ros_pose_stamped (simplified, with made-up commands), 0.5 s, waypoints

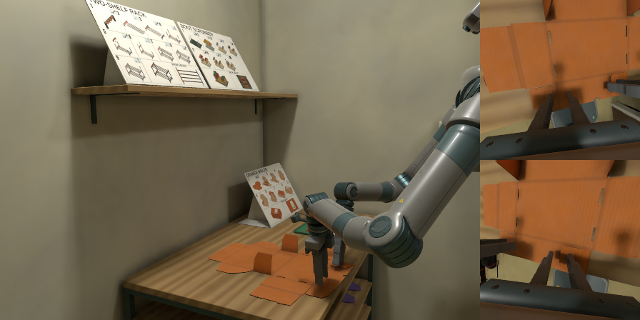R 494 10 848, 3 33 -94, -9 -94 -33, 35. L 509 178 856, -1 -19 -98, -9 -98 19, 36. Base. Camera 188 1375 1412, 45 -88 -13, -89 -45 -2
right_pose: {position: {x: 0.4941, y: 0.0102, z: 0.8481}, orientation: {x: -0.985, y: 0.045, z: -0.006, w: 0.168}}
right_gripper: {position: 0.0353}
left_pose: {position: {x: 0.5093, y: 0.1775, z: 0.8558}, orientation: {x: 0.995, y: -0.043, z: 0.000, w: 0.094}}
left_gripper: {position: 0.0357}
base: {forward: 0.0000, left: 0.0000, turn_left: 0.000}

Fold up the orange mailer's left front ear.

right_pose: {position: {x: 0.4948, y: 0.0105, z: 0.8388}, orientation: {x: -0.984, y: 0.046, z: -0.008, w: 0.171}}
right_gripper: {position: 0.0361}
left_pose: {position: {x: 0.5162, y: 0.2394, z: 0.8321}, orientation: {x: 0.998, y: -0.043, z: -0.001, w: 0.051}}
base: {forward: 0.0001, left: 0.0002, turn_left: 0.000}
